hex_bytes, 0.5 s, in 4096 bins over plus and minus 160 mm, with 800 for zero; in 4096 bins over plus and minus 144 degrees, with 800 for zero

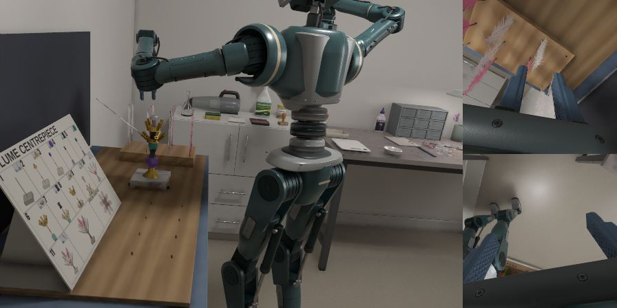R 416 46 1849, 0 100 0, 74 0 67, 110. L -285 269 1478, 5 100 8, -93 7 -37, 32. Base. Camera 548, 3 30 95, 99 -11 0

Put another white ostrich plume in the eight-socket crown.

8008008008008008000007547C39C37D08318FAB55800800800
